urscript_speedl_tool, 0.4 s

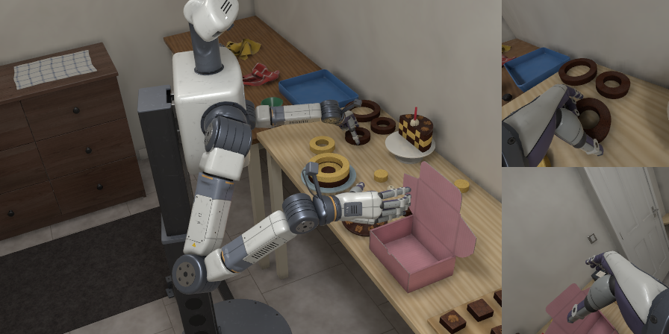R 240 858 1059, 61 28 75, 79 -20 -57, 96, tips 15 -12 123, 21 106 124, 4 106 125, -13 107 122, -28 104 102. L 314 1244 1899, 47 88 -4, -13 2 -99, 72, tips 15 12 123, 15 -106 124, 6 -44 74, -10 -40 66, -22 -39 60. Base. Camera 1271, -5 59 81, 100 9 0

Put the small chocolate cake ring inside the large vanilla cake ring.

speedl(in_tool([0.000, 0.000, 0.000, 0.00, 0.00, 0.00]), a=5) # right
rq_move(0) # right
set_thumb([0.000, 0.000, 0.000]) # right
set_index([0.000, 0.000, 0.000]) # right
set_middle([0.000, 0.000, 0.000]) # right
set_ring([0.000, 0.000, 0.000]) # right
set_little([0.000, 0.000, 0.000]) # right
speedl(in_tool([0.000, 0.000, 0.002, 0.00, 0.00, 0.00]), a=5) # left
rq_move(68) # left
set_thumb([0.000, -0.005, 0.002]) # left
set_index([0.000, 0.003, 0.001]) # left
set_middle([0.000, 0.000, 0.000]) # left
set_ring([0.000, 0.000, 0.000]) # left
set_little([0.000, 0.000, 0.000]) # left
set_base([0.000, 0.000, 0.000])
